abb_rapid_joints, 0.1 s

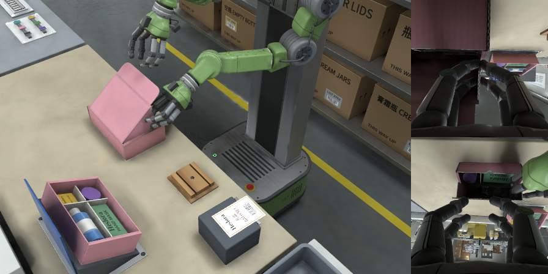R joints -31 -25 80 68 22 -119 -28, 523 -26 223, 52 -5 -85, -2 100 -7, 36, tips 19 -26 146, 18 26 146, -18 25 146, -18 -26 146. L joints -18 -23 29 91 -16 -43 -48, 590 105 100, 91 0 -42, 0 100 0, 0, tips 18 6 146, 18 -6 146, -18 -7 146, -18 5 146. Torso joints 733. Base. Camera 1044 967 977, -43 -56 -70, -79 61 0
T_ROB_R: MoveAbsJ [-30.5,-25.3,80.3,68.3,22.3,-119.0,-28.0], vmax, fine, tool0;
T_ROB_R: g_MoveTo 36.2;
T_ROB_R: Set_thumb [18.7,-26.4,146.2];
T_ROB_R: Set_index [18.4,25.8,146.3];
T_ROB_R: Set_middle [-18.4,25.4,146.2];
T_ROB_R: Set_ring [-18.4,-26.1,146.4];
T_ROB_L: MoveAbsJ [-18.2,-22.8,29.2,91.4,-16.4,-43.3,-48.4], vmax, fine, tool0;
T_ROB_L: g_MoveTo 0.0;
T_ROB_L: Set_thumb [18.3,6.0,146.5];
T_ROB_L: Set_index [18.4,-6.2,146.5];
T_ROB_L: Set_middle [-18.4,-7.0,145.9];
T_ROB_L: Set_ring [-18.4,5.5,145.6];
Set_torso [733.3];
Set_base [0.0,0.0,0.0];

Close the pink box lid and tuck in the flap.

T_ROB_R: MoveAbsJ [-28.4,-14.8,83.4,53.3,33.7,-127.4,-21.6], vmax, fine, tool0;
T_ROB_R: g_MoveTo 36.3;
T_ROB_R: Set_index [18.4,25.9,146.3];
T_ROB_R: Set_middle [-18.4,25.5,146.1];
T_ROB_R: Set_ring [-18.4,-25.6,146.3];
T_ROB_L: MoveAbsJ [-18.1,-22.8,29.1,91.4,-16.6,-43.0,-48.2], vmax, fine, tool0;
T_ROB_L: g_MoveTo 0.5;
T_ROB_L: Set_thumb [18.4,-20.4,130.1];
T_ROB_L: Set_index [18.4,30.7,120.3];
T_ROB_L: Set_middle [-18.4,27.6,122.0];
T_ROB_L: Set_ring [-18.4,-26.9,122.9];
Set_base [0.1,0.0,0.0];
